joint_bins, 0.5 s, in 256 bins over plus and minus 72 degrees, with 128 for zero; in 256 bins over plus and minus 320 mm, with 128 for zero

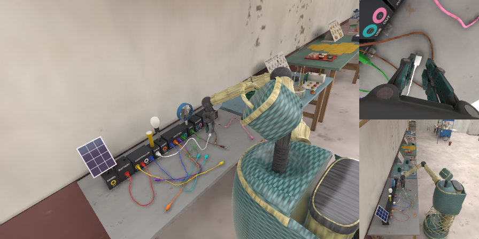R joints 128 52 37 101 -71 -66 97, 737 -396 63, 0 -1 -100, -89 -46 1, 27. Torso joints 546. Base. Camera -153 532 976, 68 -51 -52, -66 -74 -14

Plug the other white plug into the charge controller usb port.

124 129 129 123 127 129 124 62 128 128 128 128
